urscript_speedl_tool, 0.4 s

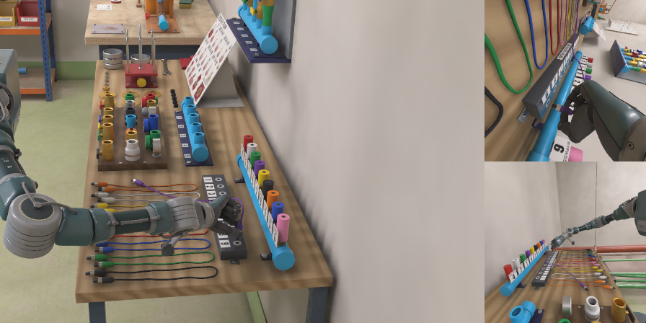R 44 847 1343, 85 51 14, -16 -1 99, 2, tips 18 35 107, 18 58 109, 6 45 63, -10 43 56, -22 42 51. Base. Camera 915, 2 44 90, 100 -5 0

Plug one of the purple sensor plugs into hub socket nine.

speedl(in_tool([0.003, 0.000, 0.002, 0.00, 0.00, 0.00]), a=5)
rq_move(255)
set_thumb([0.000, 0.000, 0.000])
set_index([0.000, 0.000, 0.000])
set_middle([0.000, 0.000, 0.000])
set_ring([0.000, 0.000, 0.000])
set_little([0.000, 0.000, 0.000])
set_base([0.000, 0.000, 0.000])
